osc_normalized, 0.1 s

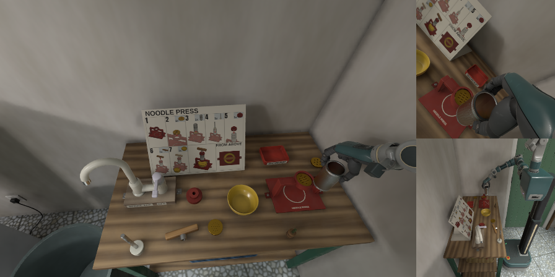R 420 -429 1035, -1 1 -100, 96 30 -1, 48, tips 14 12 124, 24 76 125, 6 74 125, -10 43 56, -22 41 51. Base. Camera 130 -12 1543, 66 -4 -75, -7 -100 0

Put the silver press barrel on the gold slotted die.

[0.059, 0.057, -0.005, -0.010, -0.010, 0.016, 0.31, 0.000, 0.000, 0.000, 0.000, 0.000, 0.000, 0.000, 0.000, 0.000, 0.000, 0.000, 0.000, 0.000, 0.000, 0.000, 0.000, 0.000, 0.000]
